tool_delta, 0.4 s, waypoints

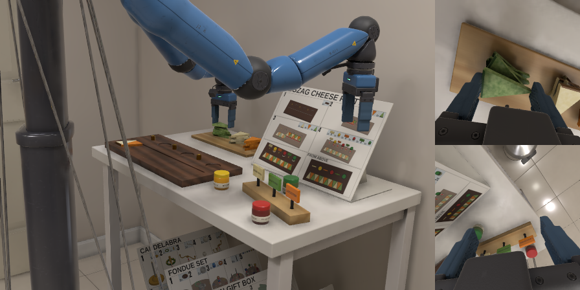R 355 279 1278, 0 100 0, 13 0 -99, 94. L 32 451 1991, 0 100 0, 75 0 -66, 72. Base. Camera 520, 1 26 96, 100 -2 0

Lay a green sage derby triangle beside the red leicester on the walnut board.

R500500500 L378467506500501448499 B500500500
